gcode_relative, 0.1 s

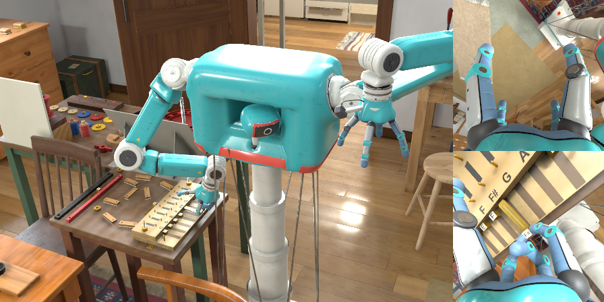R 40 -244 43, 0 -36 -93, -1 93 -36, 67, tips 0 -97 106, 11 0 123, 0 -17 79, -12 0 123. L 269 379 559, 0 0 -100, 1 -100 0, 126, tips 0 73 123, 73 0 123, 0 -73 123, -73 0 123. Base. Camera 1318 573 1162, -76 -41 -50, -45 89 -6

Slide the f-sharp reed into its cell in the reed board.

T1 G91 G1 X0.0 Y0.2 Z-3.1 A2.1 B0.0 C0.0 S66.6
